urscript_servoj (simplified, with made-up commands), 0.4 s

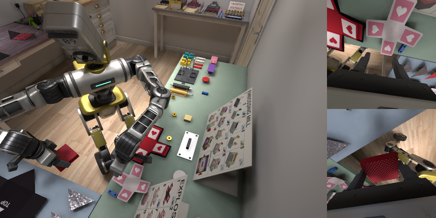R joints 93 82 -83 124 -67 93 -69, 310 -282 104, -12 28 -95, -92 -39 0, 86. L joints 91 -4 -78 52 -81 99 -84, 474 -78 106, -23 -17 -96, 61 -79 -1, 62. Torso joints 297. Base. Camera 820 -109 774, -58 38 -72, 52 85 2
right: servoj([1.6297, 1.4352, -1.4410, 2.1558, -1.1680, 1.6201, -1.2120])
right: rq_move(55)
left: servoj([1.5796, -0.0732, -1.3545, 0.9130, -1.4076, 1.7282, -1.4617])
left: rq_move(110)
set_torso([0.297])
set_base([0.000, 0.000, 0.0000])

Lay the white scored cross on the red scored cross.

right: servoj([1.6292, 1.4362, -1.4411, 2.1550, -1.1671, 1.6193, -1.2138])
right: rq_move(61)
left: servoj([1.5344, -0.1562, -1.3750, 0.7922, -1.4273, 1.6715, -1.5094])
set_base([0.000, 0.000, 0.0003])
